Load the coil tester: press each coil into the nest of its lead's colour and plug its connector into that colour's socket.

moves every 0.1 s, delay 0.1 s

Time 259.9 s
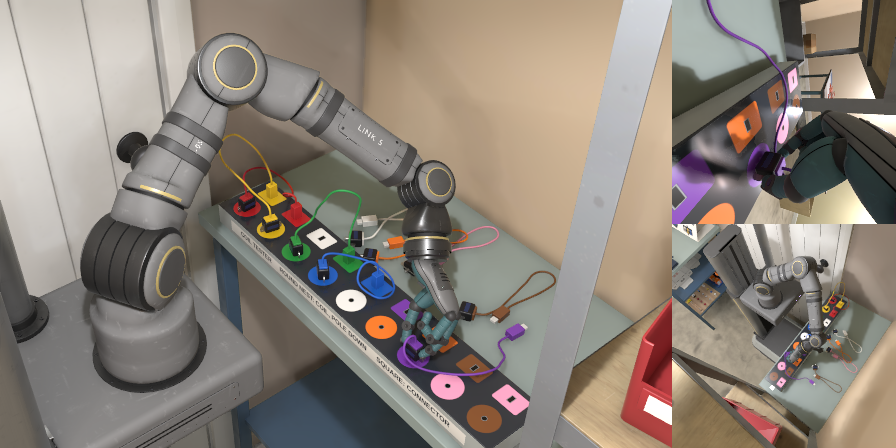C541 R532731458456583465564501423011t512522604i513556605m505537556e468648497

R498498498515500482500t502504499
R498499499511500488500
hold
R500500500502500498500
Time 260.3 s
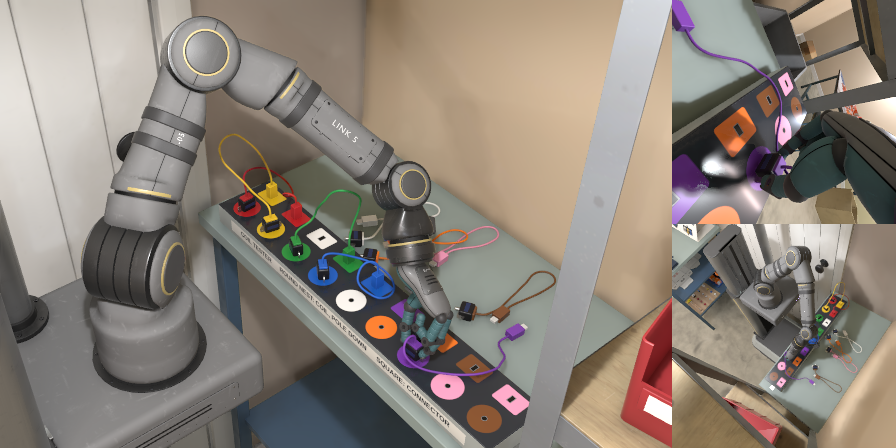C541 R531731458474594479563501423012t513522604i513557605m505537556e461640493

hold
Rt501505499i501493498
Rt501506499m500500499
R501501500t501512497i502486496
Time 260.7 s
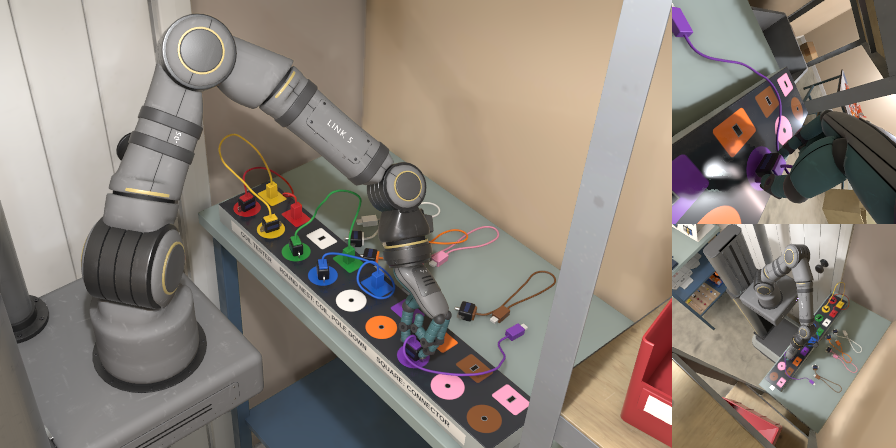C541 R531731458476595481563501423012t513522604i512557605m505537556e460640492

R501503500t502521493i504478492
R501504500t504529488i506471487m500501499
R501505501t504529488m500501498
R501507501
